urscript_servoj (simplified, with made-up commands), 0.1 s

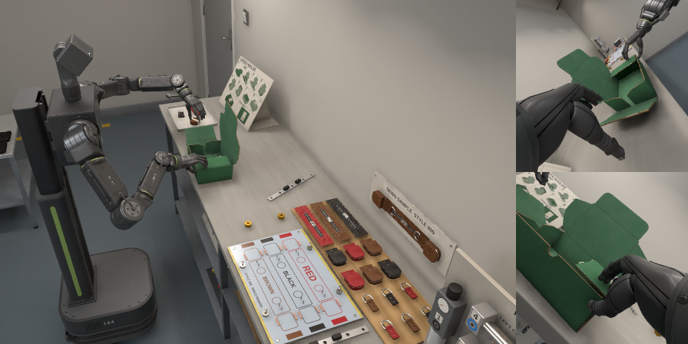R joints 25 44 -53 127 -7 -57 60, 500 -91 895, 50 17 -85, 82 22 53, 40, tips 13 15 104, 17 67 105, 4 69 105, -11 64 102, -23 66 92. L joints 57 63 -56 86 123 -58 -62, 551 265 959, 14 -31 -94, -37 86 -34, 81, tips 13 10 103, 18 -87 105, 3 -86 105, -10 -85 103, -24 -82 89. Torso joints 700. Base. Camera 275 -1713 1947, 24 80 -55, 96 -29 1
right: servoj([0.4419, 0.7595, -0.9200, 2.2215, -0.1273, -0.9869, 1.0524])
right: rq_move(128)
right: set_thumb([0.013, 0.015, 0.104])
right: set_index([0.017, 0.067, 0.105])
right: set_middle([0.004, 0.069, 0.105])
right: set_ring([-0.011, 0.064, 0.102])
right: set_little([-0.023, 0.066, 0.092])
left: servoj([0.9962, 1.0915, -0.9760, 1.4924, 2.1388, -1.0162, -1.0756])
left: rq_move(0)
left: set_thumb([0.013, 0.010, 0.103])
left: set_index([0.018, -0.087, 0.105])
left: set_middle([0.003, -0.086, 0.105])
left: set_ring([-0.010, -0.085, 0.103])
left: set_little([-0.024, -0.082, 0.089])
set_torso([0.700])
set_base([0.000, 0.000, 0.0000])

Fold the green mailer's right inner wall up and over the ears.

right: servoj([0.4428, 0.7570, -0.9233, 2.2110, -0.1185, -0.9854, 1.0513])
right: rq_move(138)
right: set_thumb([0.013, 0.016, 0.104])
right: set_index([0.017, 0.065, 0.105])
right: set_middle([0.003, 0.066, 0.105])
right: set_ring([-0.011, 0.063, 0.102])
left: servoj([1.0185, 1.0785, -0.9982, 1.4924, 2.1187, -1.0165, -1.0630])
left: rq_move(1)
left: set_thumb([0.013, 0.008, 0.104])
left: set_index([0.018, -0.086, 0.105])
left: set_middle([0.003, -0.085, 0.105])
left: set_ring([-0.011, -0.087, 0.102])
left: set_little([-0.024, -0.086, 0.087])
set_base([0.000, 0.000, -0.0001])
